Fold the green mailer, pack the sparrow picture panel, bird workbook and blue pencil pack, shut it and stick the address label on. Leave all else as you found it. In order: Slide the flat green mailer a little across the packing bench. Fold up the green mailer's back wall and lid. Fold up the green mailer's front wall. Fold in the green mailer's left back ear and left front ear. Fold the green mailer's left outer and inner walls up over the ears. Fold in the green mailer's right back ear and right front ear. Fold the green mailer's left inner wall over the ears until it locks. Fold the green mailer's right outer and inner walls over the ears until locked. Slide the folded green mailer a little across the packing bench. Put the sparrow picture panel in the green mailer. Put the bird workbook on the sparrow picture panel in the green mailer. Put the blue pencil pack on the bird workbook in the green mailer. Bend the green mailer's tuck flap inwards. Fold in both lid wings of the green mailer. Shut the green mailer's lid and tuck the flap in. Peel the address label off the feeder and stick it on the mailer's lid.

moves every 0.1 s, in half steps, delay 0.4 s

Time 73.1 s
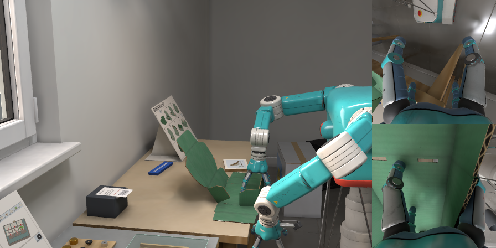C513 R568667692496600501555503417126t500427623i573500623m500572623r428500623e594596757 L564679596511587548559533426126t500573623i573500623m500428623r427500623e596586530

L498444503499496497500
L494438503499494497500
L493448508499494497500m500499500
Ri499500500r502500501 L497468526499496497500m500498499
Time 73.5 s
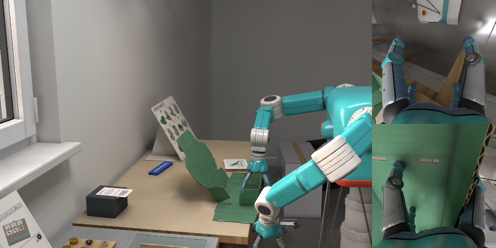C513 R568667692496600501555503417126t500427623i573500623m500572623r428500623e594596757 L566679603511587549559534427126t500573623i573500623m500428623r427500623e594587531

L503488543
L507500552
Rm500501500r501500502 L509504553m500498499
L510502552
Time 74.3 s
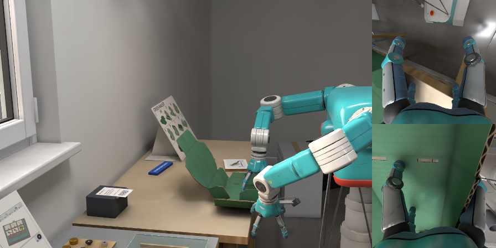C513 R568667692496600501555503417126t500427623i573500623m500573623r427500623e594596757 L567666614511587549564531429126t500573623i573500623m500427623r427500623e591584533

L483464509471528515500
Rr502500500 L468470505477552519500
Ri500500501r502500500 L454474504485576522500
L445476508490592522500
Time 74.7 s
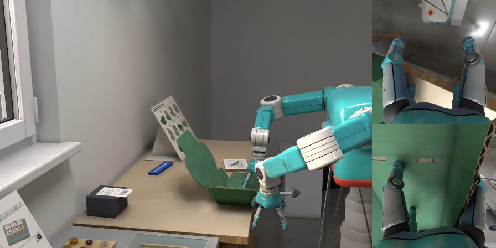C513 R568667692495600501555503416126t500427623i573500623m500573623r427500624e594596758 L569663622509592539562525426126t500573623i573500623m500427623r427500623e584582539

L438478516494600519500
L439478530495602518500e465494549
Rr503500501 L441478543496602516500m500497499e462490554
Ri499500500 L451480550497596514500
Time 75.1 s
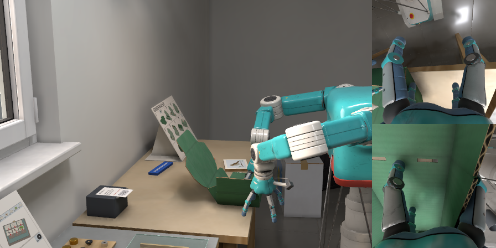C513 R568667692496600501555503416126t500427623i573500623m500572623r427500623e594596757 L563656622505598520526518405126t500573623i573500623m500428623r427500623e577579546

L461480552497586510500
Ri499500500 L474466542493560508500m500495498
Rr503500502 L487456527492534507500m500495498
L495470513494516503500
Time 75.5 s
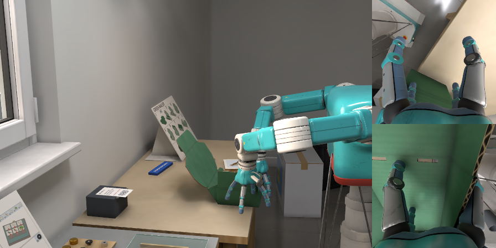C513 R568667692496600502555504417126t500427623i573500624m500572623r427500622e594596757 L550652628503599512451512414126t500573623i573500623m500429624r427500623e570577556

Ri500500499 L498490503
hold
hold
L505468524496498500500t500496500i496500500m500503500r504500500
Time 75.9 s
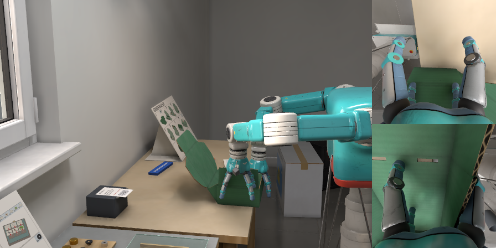C513 R568667692496600502555504417126t500427623i572500624m500572623r427500622e594596757 L544645637501600506416504446126t500573623i573500623m500428624r427500623e565575566

Rt500508502 L510444543490498501500t500488500i488500500m500512500r512500500
Rr503500502 L513460551t500488500i488500500m500511500
L513492546497500501500t500490500i489500500m500509499r509500499e488490541
Rt500508503i501500501r504500502 L513512542t500494500i489500500m500509499r509500499
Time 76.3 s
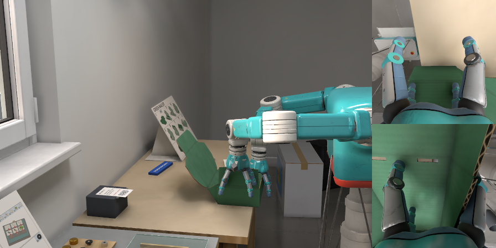C513 R568667692496600501555503416126t500426623i572500623m500572623r427500623e594596757 L544644637501600505415503448126t500573623i573500623m500426623r427500624e565575567

L514518540t500495500i496500500m500503499r502500499
Rr504500501 L510526531t500495500i496500500m500504500r503500500
Rt500509503 L505528524t500499500r501500500
Ri498500500 L503530515t500495500i483500499m500517499r516500499
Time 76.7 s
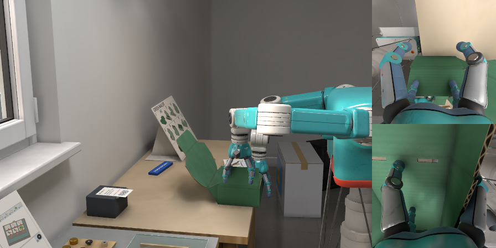C513 R568667692496600501555503417126t500426622i572500623m500572623r427500623e594596758 L547637646500600500415500447106t500560623i560500623m500441624r441500624e562571577

L502528508t500481499i465500494m500534494r534500494
L501520503t500469495i455500486m500545487r545500487
Rt500509504 Lt500503500i512500501m500488501r489500501
Rt500510504 Lt500514500i527500504m500468504r469500504
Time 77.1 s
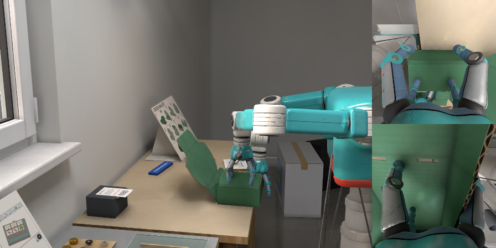C513 R568667692496600501555503416126t500426623i574500623m500572623r427500623e594596757 L549641653499600500415500447094t500554624i554500623m500447623r447500623e560573583

Lm500455505r456500505
Lm500460500r461500500
Rr505500502 Lm500470496r471500496
Lm500479496r481500496
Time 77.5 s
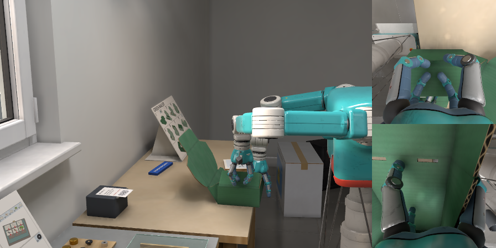C513 R568667692496600501555503417126t500426623i572500623m500572623r427500623e594596757 L550644655500600500415500447039t500533622i520500618m500481617r481500617e560575584

Lm500487496r490500497
R503514502t500510502m500495500r508500501 Lm500494498r498500499
R505496503496502491500t500514500m500488500r513500500 Lm500501500r504500501
R509472505t500513500 Lm500506502r508500502
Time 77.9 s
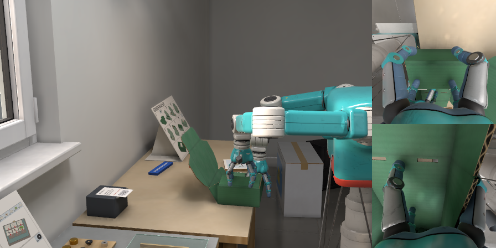C513 R568667692496600501555504417126t500427623i572500623m500572623r427500623e594596757 L549644654500600501415500447097t500551623i551500623m500441623r439500622e560575584

R509440508498502492500t500511500m500490499r512500500 Lm500510503r511500503
R508416514498504495500t500506499m500496499r505500500 Lm500513503r514500503
R503406531495508497500t500505500m500496500r505500500 Lm500515503r516500503
R498412552490518497500t500503502i487500504m500489501r512500501 Lm500516503r516500503
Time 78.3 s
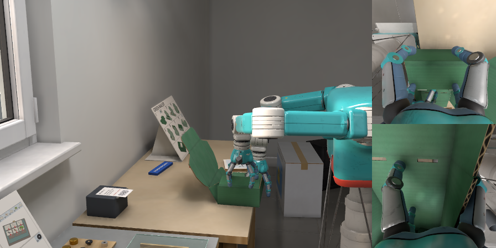C513 R568667692497600501554503416123t500430623i572500623m500567624r431500623e594596758 L549644655500600501415500447108t500551623i552500623m500430620r431500620e560575584

R493440574477542492500t500516502i462500504m500466497r534500497 Lm500516502r515500502
R489466593463566488500t500498500i493500500m500499500r501500500e572502612 Lm500515502r514500502
R485482607459574488500t500496498i498500496r492500499e591510616 Lm500512501r512500501
R482486612459576488500t500493498i505500496r483500500e599512602 Lm500509501r510500501
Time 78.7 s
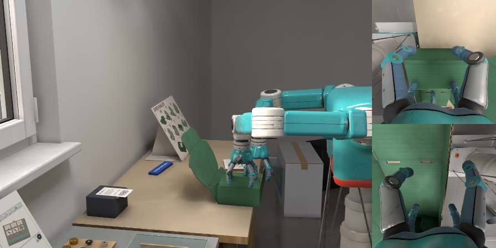C513 R570651696500600499551499414101t500443623i572500623m500558623r442500623e595587764 L549644655500600502415501447101t500552623i552500623m500437621r438500621e560575584

R486490602460576486500t500499499
R484494590458570485500i499500499
R473508568446556481500 Lm500502500r503500500
R459522548432544478500 Lm500501500r502500500
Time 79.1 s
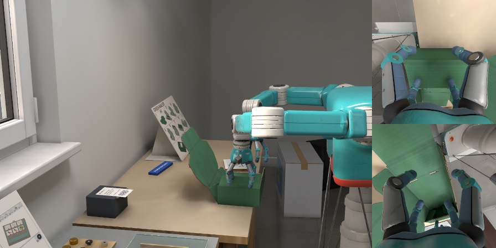C513 R567642715501597475510475404087t500446624i555500626m500547624r454500624e610586786 L549644655500600502415501447088t500552623i552500623m500450623r449500623e560575584

R439538534428536477500 Lm500499500r501500500
R426548525428530477500 Lr499500500
R434550511428526477500 Lm500498500
R451546497436520480500 Lm500497500r498500500
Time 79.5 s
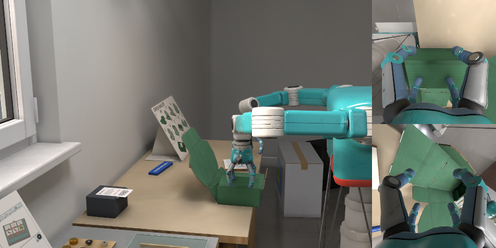C513 R563641734491583444458446427096t500445623i555500623m500554623r446500623e630591801 L549644655500600501415500447085t500552623i552500623m500453624r453500624e560575584

R476536461463500488500 Lm500496500r497500500
R495524424489480496500 Lr496500500
R499512417500476500500 Lm500495500r495500500
R498506427502482501500
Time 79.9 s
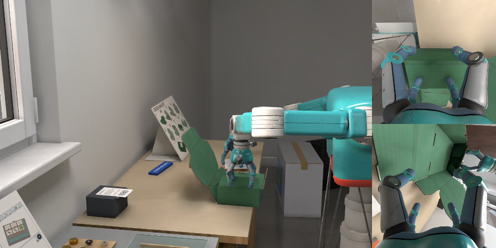C513 R549650739484544411435428476096t500445623i555500623m500554623r446500623e628612793 L549644655500600501415501447086t500552623i552500623m500453623r453500623e560575584

R498502443500490500500 Lm500495500r495500500
R496500454500498500500 Lr495500501
R498502471502512501500
R503500483501522498500 Lm500496500r495500500
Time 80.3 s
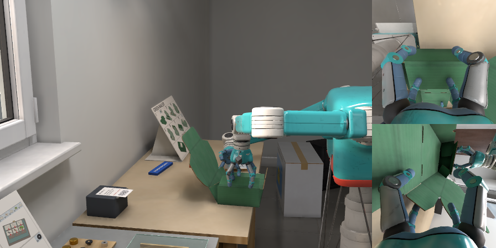C513 R546656726494529404432429483096t500445623i555500623m500554623r446500623e618621780 L549644655500600501415500447087t500552623i552500623m500451623r451500623e560575584

R503502490500524500500 Lr495500500
R502506492500520500500 Lr494500500
R503506495499510502500
R504508498501502503500 Lr494500500
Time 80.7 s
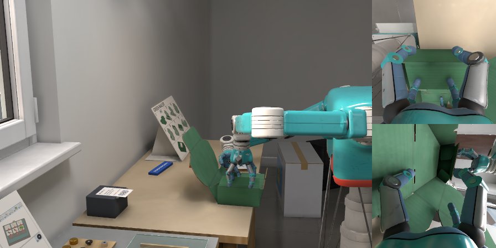C513 R545657716495529405432429482096t500445623i555500623m500554623r446500623e617623777 L549644655500600501415500447090t500552623i552500623m500448623r450500623e560575584

R501508498501500503500
Rt500496500 Lm500499500r493500500
Rt500495500
Rt500494500
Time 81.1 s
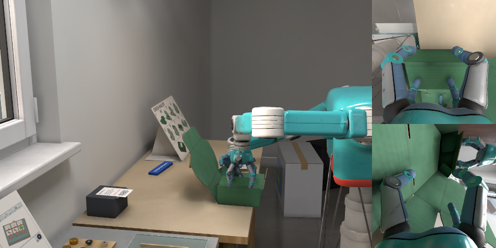C513 R545658714482529406430429491094t500447623i555500623m500554623r446500623e623626781 L549644655500600501415500447091t500551623i552500623m500447623r450500623e560575584

Rt500493500 Lm500500501
R503506502502500505500r499500500 L500502500
R505508503502498508500t500492499 L500498500
R508506502503496515500t500491499 L500494500r494500499
R512502500505494524500t500489499 L500492500m500500499r496500499
R514500499507492529500t500488499 Lm500500499r498500499
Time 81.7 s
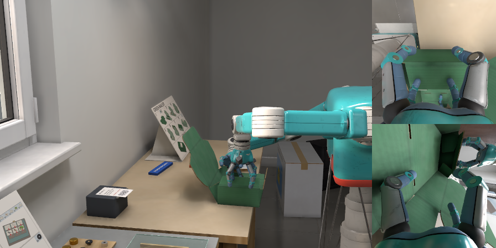C513 R545658714482529406431428491092t500449623i555500623m500554623r446500623e623626780 L549644655500600501415500447091t500551623i552500623m500447623r448500623e560575584

R517500498507492532500t500487498
R517500498506490533500t500486498 Lm500501500r501500500
R517500498507490532500t500485498r501500500
R515502497508492527500t500484498e511502509 Lr502500500
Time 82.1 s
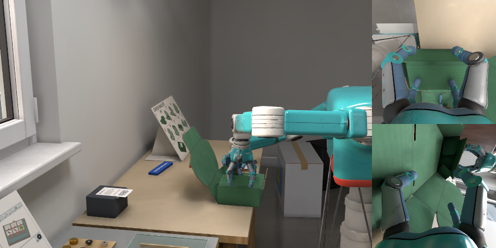C513 R547657714482529406440421487091t500450623i555500623m500554623r445500623e625627781 L549643655500600500415500447090t500551623i552500623m500448623r444500623e560575584

R514504499506494522500t500483498r504500501 Lr502500501
R511506501504494514500t500483498 Lr503500501
Rt500482498r504500501
R506508501t500481497 Lr504500501
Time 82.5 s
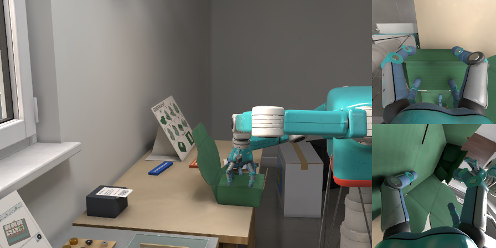C513 R550656713481529406461410481091t500450623i555500623m500554623r443500623e628628782 L549643655500600500415500447090t500551623i552500623m500448623r445500623e560574584

Rr505500500
Rt500481496 Lr505500500
Rt500480496
Rr505500500
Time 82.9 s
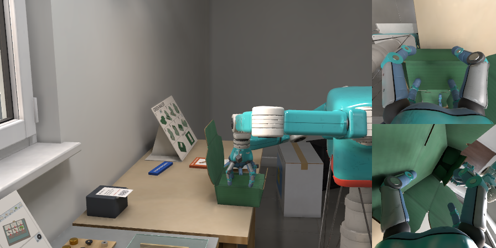C513 R551655713481528406469408478092t500449623i555500623m500554623r443500623e629628783 L549643655500600500415500447090t500551623i552500623m500448623r445500623e560574584

Rt500479496
R505510503t500479496 Lm500499500
Rt500478496 Lr501500501
R505510503502500501500r504500501
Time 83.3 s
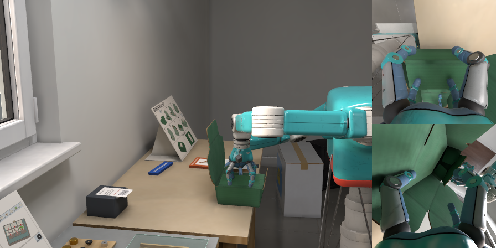C513 R551655713481528406469407478093t500448623i555500623m500554623r445500623e629628784 L549643654500600500415500447089t500552623i552500623m500449623r449500623e560574584

R506510501503498506500t500478495 L502502501
R506512501504496509500t500478495 L500504500
R506512501504496509500r505500501 L500506500
R506512501504496509500t500477495 L500508500r500500501
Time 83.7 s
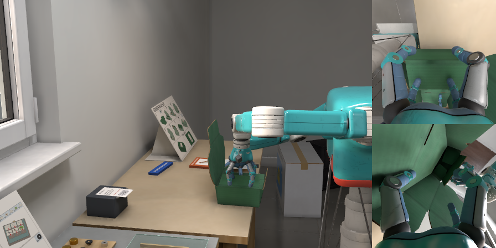C513 R551655713481528406469407478094t500447623i555500623m500554623r445500623e629628783 L549643654500600500415500447089t500552623i552500623m500449623r449500623e560574584

R503512502504496509500 L499508502r499500500
R503512502r507500500 L499508502
L501512503
Rr508500500 L503514506r498500500
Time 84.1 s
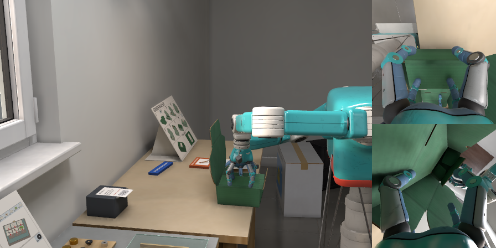C513 R551655712481529406475406477094t500447623i555500623m500554623r444500623e629629784 L549644655499600501415500447090t500552623i552500623m500448623r450500624e560575584

Rt500477494 L503510506
Rr509500500 L502506505r497500500
hold
Rt500476494r510500500
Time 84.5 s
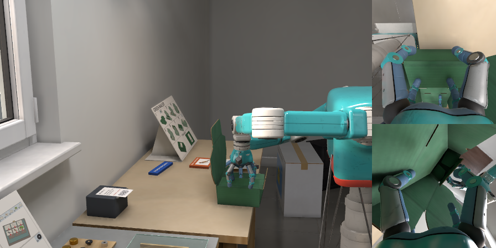C513 R552655712481529406477406476095t500446623i555500623m500554623r443500623e630629784 L549645655499600501415500447090t500552623i552500623m500448623r450500623e560576584

Lt500497500i497500500m500504500r502500500
L502508508t500495500i495500500m500505500r505500500
R502514504r510500501 L505512516i495500500m500505500
Rr511500501 L505516516t500497500i495500500m500506500r505500500
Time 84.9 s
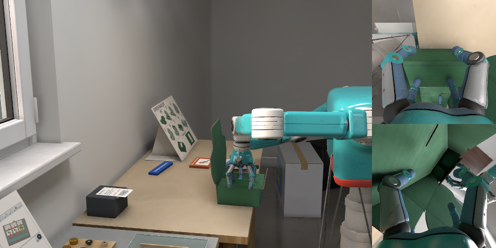C513 R552655712481529406477406476095t500446623i555500623m500554623r443500623e630629784 L549645655499600501415500447090t500552623i552500623m500448623r450500623e559576585

L503522511t500497500i495500500m500506500r505500500
L503526506t500496500i495500500m500505501r505500501
Rr512500501 L502528501t500495500i495500500m500505501r505500501
L501532498t500495500i495500500m500505501r504500501
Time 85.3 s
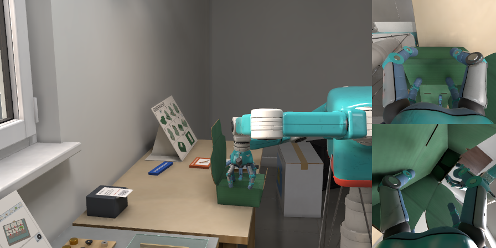C513 R552655712481529406477406476095t500446623i555500623m500554623r444500623e630629784 L550646658499600501415500447081t500547623i547500623m500453623r455500622e559577586

L501536494t500495500i495500500m500505501r505500501
Rr512500500 L500540491t500500501i499500500
Rt500476495 L500548488t500501500
R497500501500500500500r513500500 L497500501500500500500
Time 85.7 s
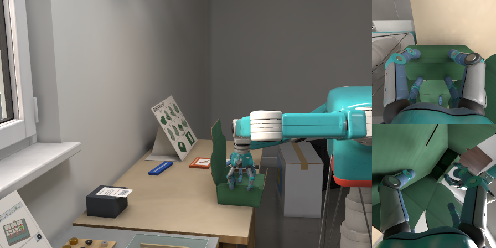C513 R552655712481529406477406476095t500446623i555500623m500554623r444500623e630629784 L550649659499600502415500447072t500543623i542500623m500457622r460500622e559578588

hold
Rt500479495 Lm500505501r504500501
Rt500482495r506500500 Li499500500m500505500r504500500
Rt500484495r505500500 Lm500505500r505500500
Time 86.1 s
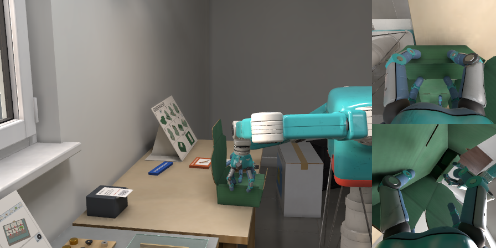C513 R552654712481528406478406476096t500445623i555500623m500554623r444500623e630629783 L550650659499600504415502447071t500542623i542500623m500458622r461500621e559580587

Rt500485495r504500500 Lm500502500r501500500
Rt500486496r503500501 L498498499496500500500i499500500m500496500r493500500
Rt500487497r502500501 L498494496492500498500i499500500m500495500r492500500
Rt500488497r501500501 L499490493m500495500r491500500
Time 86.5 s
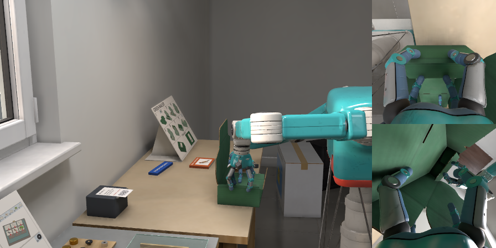C513 R551653712481528406477406477100t500441623i555500623m500554623r450500623e630629784 L549649659499600504415501447069t500543623i543500623m500461623r463500623e559580587

Rt500489497r501500500 L498492492
Rr499500500 L497494494i500500499m500499500r495500500
Rt500490498 L499498497i501500500m500501500
Rt500491498r499500500 Li501500500r501500500
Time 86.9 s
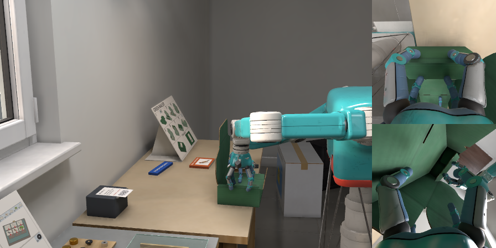C513 R551653712481528406477406477100t500441623i555500623m500554623r450500624e630629784 L549649658500600501415501447072t500543623i543500623m500458623r459500623e559579588

Rt500491499r498500500 Lr503500500
Rt500492499r498500499 Lr504500500
Rt500492499 Lm500502500
Rt500493499r499500499 Lr503500500
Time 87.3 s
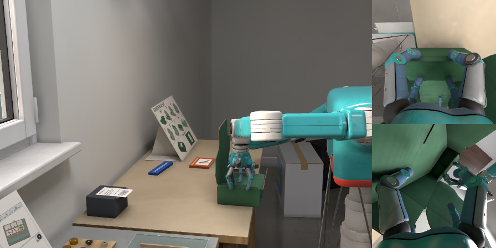C513 R551654712481528406477406477099t500442622i555500623m500554623r448500624e630629784 L549648657500600500415500447073t500543623i543500623m500456623r453500623e559578587

hold
Rt500493499 Lr503500500
Rt500494499
L500496500r503500500
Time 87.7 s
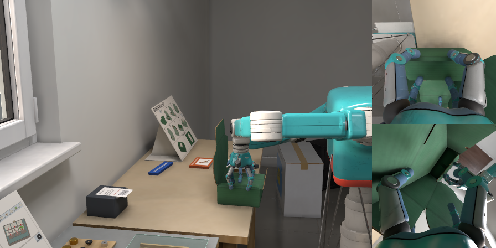C513 R551654712481528406477406476098t500443623i555500623m500554623r446500623e630629784 L549648657500600500415500447073t500543623i543500623m500457623r455500623e559578587

Rt500494499 L500492500r503500500
Rt500495500r501500501 L500490500r503500500
L501492503
L502498505m500499500
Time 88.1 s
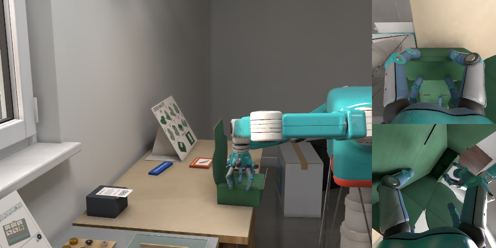C513 R551654712481528406477406476097t500444623i555500623m500554623r445500623e630629784 L549648657500600500415500447072t500543623i543500623m500457623r456500623e559578587

Rt500495499 L502506504
Rt500495499 L502508501
Rr502500500 L503504499498500499500
Rt500496499 L501504498i499500500r499500500
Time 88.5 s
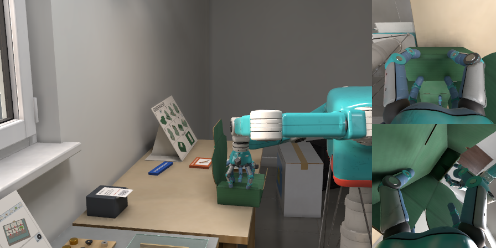C513 R551654712481528406477406476097t500444623i555500623m500554623r444500623e630629784 L549647658500600500415500447071t500543623i543500623m500458623r459500623e559578587

hold
Lr499500501
Lt500500501
R502504501t500496500r502500500 L499502497505500498500r499500501
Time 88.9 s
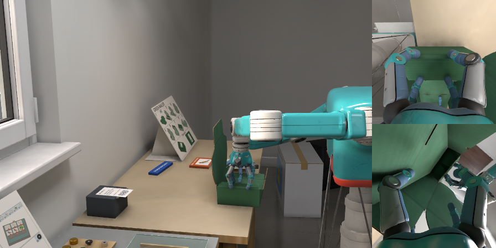C513 R551654712481528406477406476096t500445623i555500623m500554623r445500623e630629784 L549647658500600500415500447072t500543623i543500623m500457623r459500623e559578588

R504506500 L498500495511500497500
R504508500503498499500 L499504493522498494500r499500500
R505510498 L499506493529498493500r499500500
R505508498 L501506498521500496500r499500500
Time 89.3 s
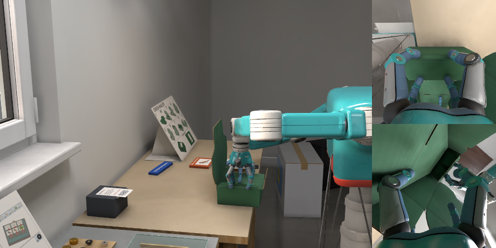C513 R551654712481528406477406476096t500445623i555500623m500554623r445500623e630629784 L549647658500600500415500447072t500543623i543500623m500457623r459500623e559578588

L502502505508500498500
Rt500492499 Lt500500499
Rt500491499r503500500
hold
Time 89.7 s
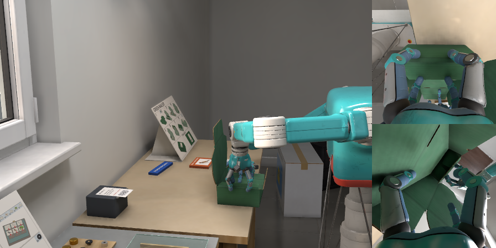C513 R552655712481529406478406475093t500448623i555500623m500554623r445500623e630629784 L549648657504599516416512448072t500543624i543500623m500457623r457500623e560581579

Rt500490499 L502498501
hold
Rt500489499r503500500
L503498499r500500499
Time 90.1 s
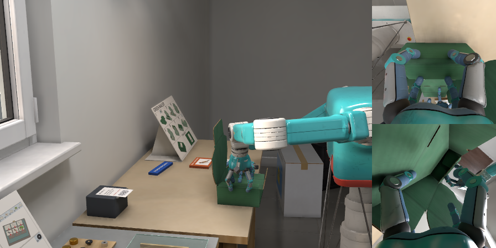C513 R552655712481530406478406475093t500448623i555500623m500554623r445500623e630629784 L549648658505598518416513448072t500543623i543500623m500457623r457500623e561582578

Rt500488499 L504498500
hold
Rt500487499 Lr501500500
hold
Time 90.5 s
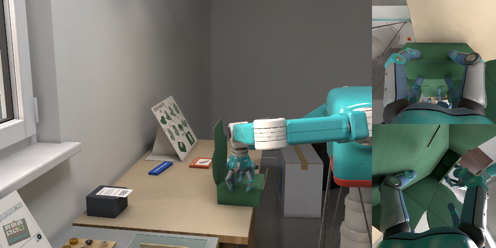C513 R552655712481529406478406475093t500448623i555500623m500554623r445500623e630629784 L549648658505598518416513448073t500543623i543500623m500457623r457500623e561582578

Rt500487498 Li499500501
L502496501505500498500
Rt500486498r503500501 L501490498515500497500
L500488496525500496500
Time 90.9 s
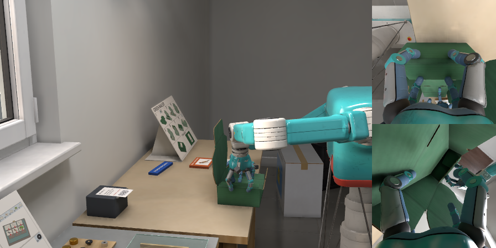C513 R552655712481529406478406475093t500448624i555500623m500554623r445500623e630629784 L549648658505598518416513448073t500543623i543500623m500457623r457500623e561582578

L500488496531500494500i499500500r501500501e518512448
Rt500485497 L500490496526498494500i499500499
Rr504500500
L500498500503500499500
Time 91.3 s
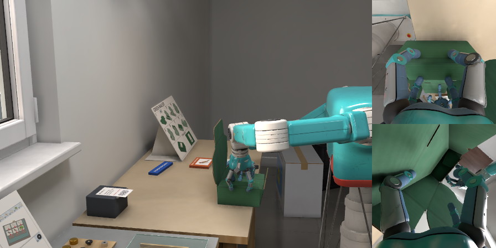C513 R552655712481529406478406475094t500447623i555500623m500554623r445500623e630629784 L549647658506596526416519450073t500543623i543500624m500457623r457500623e561583576

hold
Rt500485497r503500500 Lr500500499
Li498500500
hold
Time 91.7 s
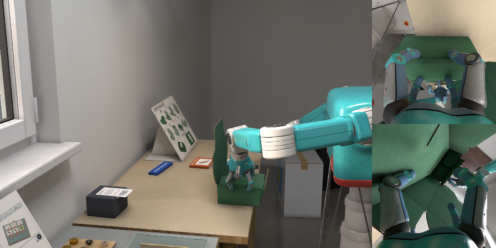C513 R552655712481529406478406475094t500447623i555500623m500554623r445500623e630629784 L549646657509591539417529452073t500543623i543500623m500457623r457500624e564585567

Rt500484498 L498494499491500504500t500508501i507500500m500492500r492500500
Rr502500500 L493488496470500513500t500509501i508500500
L495484493455488514500t500507500i509500499
L504482489453466510500t500502500i504500500
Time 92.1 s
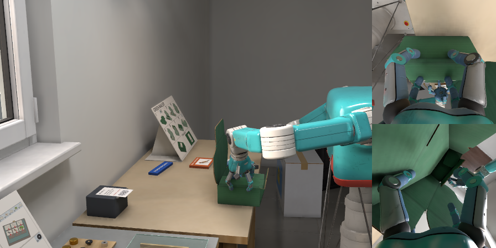C513 R552655712481529406478406475094t500447623i555500623m500554623r446500623e630629784 L549646657509591539417529453073t500543623i543500623m500457623r458500623e564585567

L515486486462450506500
Rt500484497 L521490484475440504500r499500500
L524494486486434501500i499500500e497484517
Rr502500500 L528498488495432502500e500488504
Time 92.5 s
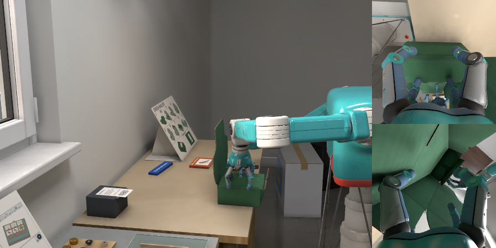C513 R552655712481529406478406475095t500446623i555500623m500554623r446500623e630629784 L548644656500599517419510442088t500551623i551500623m500450623r450500623e562580575

L531500490499430502500e501494498
L532500493500426500500
L531504497503426499500
Rt500484497 L531506502507430499500
